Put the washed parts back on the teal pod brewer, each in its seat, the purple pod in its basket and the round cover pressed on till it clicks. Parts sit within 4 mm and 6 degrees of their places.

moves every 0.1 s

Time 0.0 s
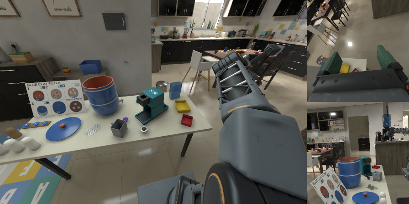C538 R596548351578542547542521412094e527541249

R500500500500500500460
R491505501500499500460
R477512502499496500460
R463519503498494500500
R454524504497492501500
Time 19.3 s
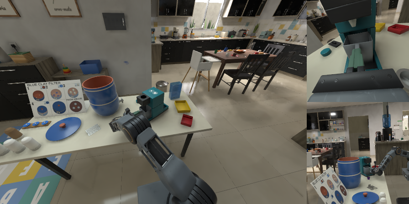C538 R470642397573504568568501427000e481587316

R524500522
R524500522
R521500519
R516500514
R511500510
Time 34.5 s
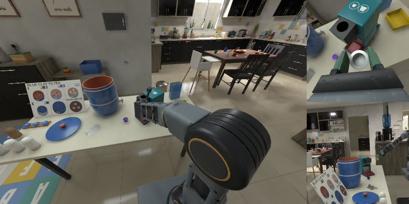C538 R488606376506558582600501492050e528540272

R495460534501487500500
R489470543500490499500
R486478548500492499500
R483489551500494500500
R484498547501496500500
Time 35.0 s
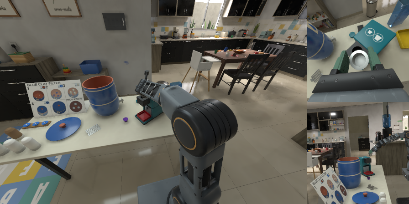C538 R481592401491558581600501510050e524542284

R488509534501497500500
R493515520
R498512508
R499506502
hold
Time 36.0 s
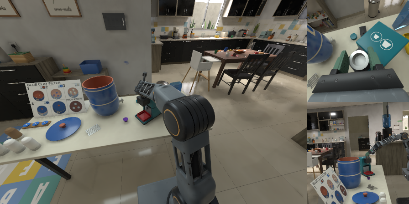C538 R479599408490558581599500511050e519546294

R500507500
hold
hold
R500503500
R501504500500500500500
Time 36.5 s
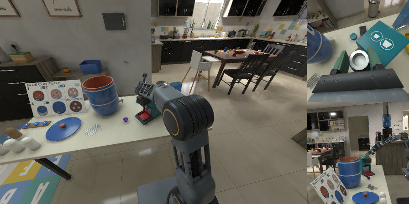C538 R478600408490557581599500512050e519546294

hold
R501503500
hold
hold
R500495499
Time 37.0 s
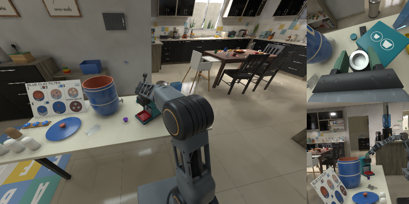C538 R479600408490557582599501512050e519546294

R500489499
R500489499
hold
hold
hold
R500501500
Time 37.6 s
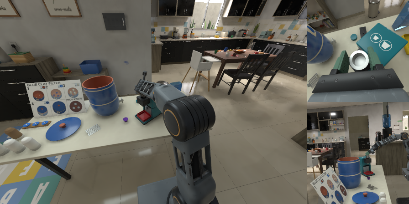C538 R479597408490557581599501511050e519546294

R500503500
R500507499
R500509499
R500507500
hold
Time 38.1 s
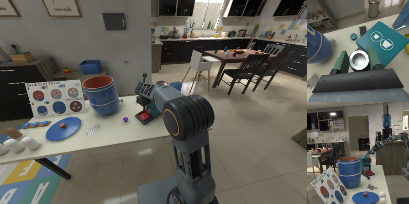C538 R479599408490557582599501512050e519546294

hold
R501503499500500500500
hold
hold
R500503500
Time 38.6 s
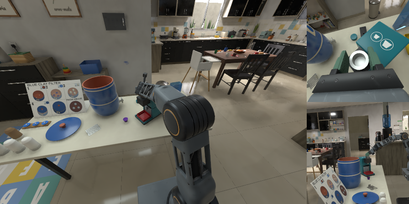C538 R479599408490556582599501512050e519546294

R500504500
hold
R501503499499500500500
R501503499
hold
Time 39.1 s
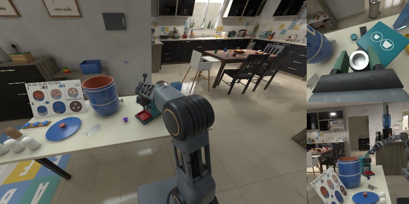C538 R479599408490556582599501512050e519546294

R501502499
R500496499
R500490499
R500490499
hold
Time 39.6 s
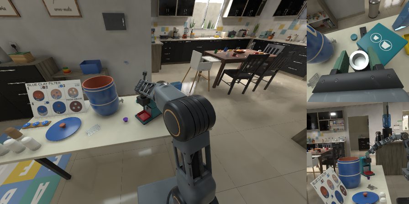C538 R479597408490557581599501512050e520546293

hold
R501500500
R501502500
R501506500
R500509500
R500507500
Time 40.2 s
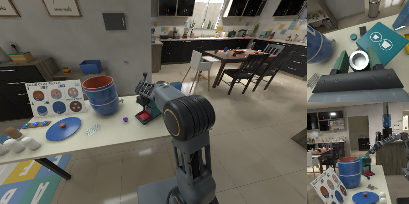C538 R479599408490557581599501512050e519546294

hold
R500502500500500500500
hold
hold
hold
R500503500
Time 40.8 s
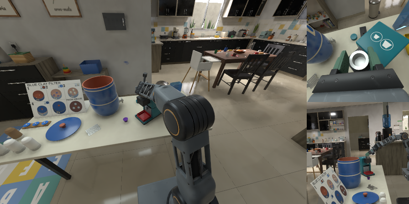C538 R479599408490557582599501512050e519546294

hold
hold
R500496500
R500490500
R500489500
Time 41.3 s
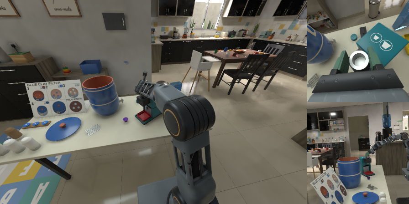C538 R479597408490557582599501512050e519546294

hold
hold
hold
R501500500504500500500
R501501499507500500500
R501502498509500500500
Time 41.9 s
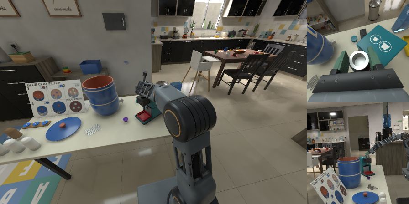C538 R479597408490553584599500512050e520545293

R500501499509500501500
R499501499507499501500
R499501499505499500500
R500501499503500500500
hold
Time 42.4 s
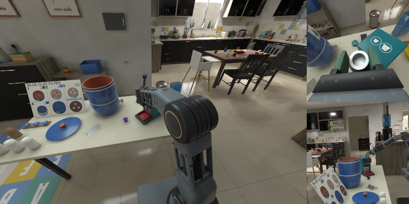C538 R479597407489543590599499513050e520545292

hold
hold
R500501501
R500503501
R500505501
R500506500
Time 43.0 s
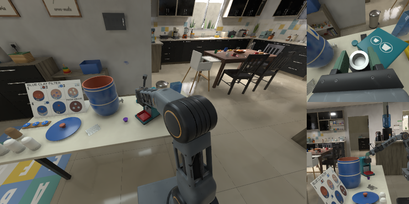C538 R479599408489543590599500512050e520545292

R500504500
hold
hold
R500505500
R500510500
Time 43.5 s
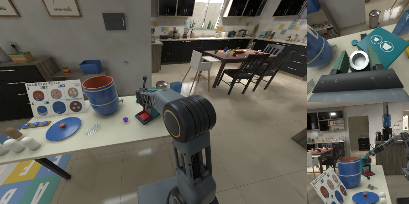C538 R479600408489543590599500512050e519546293

R500513500
R500511500499500500518
R500507500
hold
hold
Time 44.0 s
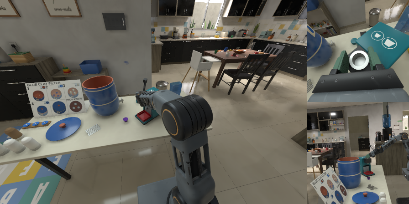C538 R479605408489543589599500512056e519546294

hold
hold
hold
hold
R500487500
R498475499500499500460
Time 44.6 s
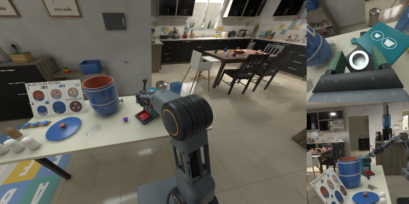C538 R479603408489544589599500512068e519546294

R491471497500498500460
R483477495500496500460
R470491492498493499500
R459504489497491499461
R452517488495490498500
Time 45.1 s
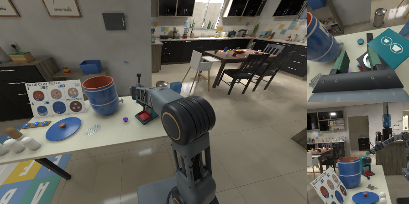C538 R469594405483545588598499520051e517545292

R451522487494489497500
R451526486494489497500
R451528486494489497500
R453530486494489497500
R453530486494489497500
